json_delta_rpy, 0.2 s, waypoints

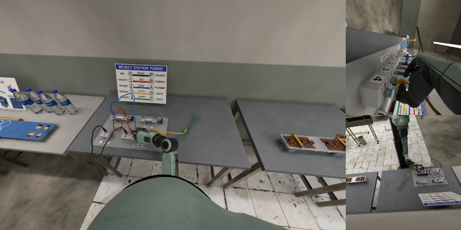R 576 56 86, 87 3 -49, 4 99 13, 12, tips 23 34 129, 23 79 130, 8 52 89, -13 48 82. Base. Head -15 48. Camera 106 -20 737, 65 -17 -74, -26 -97 0

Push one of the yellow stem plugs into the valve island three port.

{"arm": {"position": {"x": -20.2, "y": -1.0, "z": 11.9}, "rotation": {"roll": -0.1, "pitch": 5.4, "yaw": 0.0}, "grip": 0.10, "thumb": {"thumb_x": -0.5, "thumb_y": 0.7, "thumb_z": 0.3}, "index": {"index_x": -0.3, "index_y": -1.0, "index_z": 0.3}, "middle": {"middle_x": 0.0, "middle_y": 0.1, "middle_z": 0.4}, "ring": {"ring_x": 0.0, "ring_y": 0.1, "ring_z": 0.8}}}
